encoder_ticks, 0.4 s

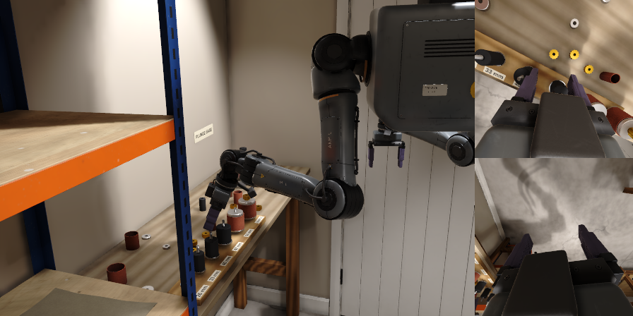R joints 30 -12 -31 74 21 -106 12, 535 8 181, 0 0 -100, 0 -100 0, 94. L joints -25 -6 52 119 8 -82 39, 138 598 113, -3 40 -92, 100 8 0, 61. Torso joints 614. Base. Camera -1079 329 668, 95 14 -27, 13 -99 -4
2385,1914,1697,2889,2292,840,2181,94,1765,1981,2635,3399,2140,1118,2488,61,614,0,0,2048

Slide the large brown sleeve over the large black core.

2385,1914,1697,2889,2292,840,2182,94,1900,2058,2854,3226,2137,1084,2434,64,614,0,0,2048
